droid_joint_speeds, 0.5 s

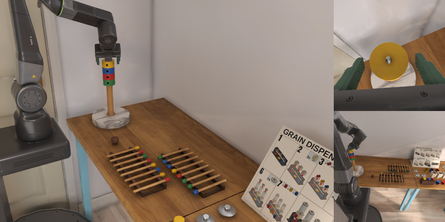R joints -1 10 100 46 61 -89, 443 102 315, 23 63 -74, 94 -34 0, 82. Torso joints 484. Camera -113 -1326 800, 48 76 -44, 85 -52 2

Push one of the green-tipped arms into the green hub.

[0.43, 0.00, -0.02, -0.05, 0.21, -0.18, 0.26, 0.000]
